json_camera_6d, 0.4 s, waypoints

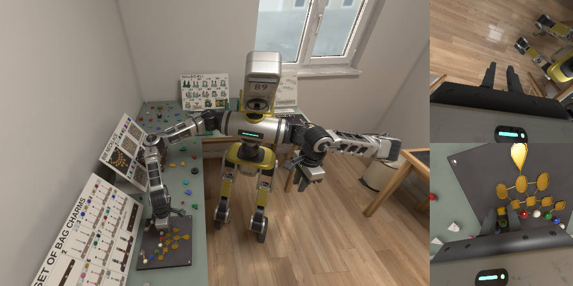R -212 377 879, 1 78 63, 8 62 -78, 25. L 299 150 701, 0 78 63, -20 -62 76, 24. Base. Camera 877, -1 -78 -63
{"right": {"position": [-0.212, 0.377, 0.879], "rotation": [0.997, -0.059, 0.057, 0.081, 0.624, -0.778], "gripper": 0.025}, "left": {"position": [0.299, 0.150, 0.701], "rotation": [-0.980, 0.128, -0.151, -0.198, -0.618, 0.761], "gripper": 0.024}, "base": [0.000, 0.000, 0.000]}

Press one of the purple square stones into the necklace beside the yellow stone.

{"right": {"position": [-0.213, 0.363, 0.868], "rotation": [0.998, -0.043, 0.035, 0.055, 0.626, -0.778], "gripper": 0.030}, "left": {"position": [0.299, 0.151, 0.701], "rotation": [-0.980, 0.128, -0.151, -0.198, -0.618, 0.761], "gripper": 0.024}, "base": [0.000, 0.000, 0.000]}
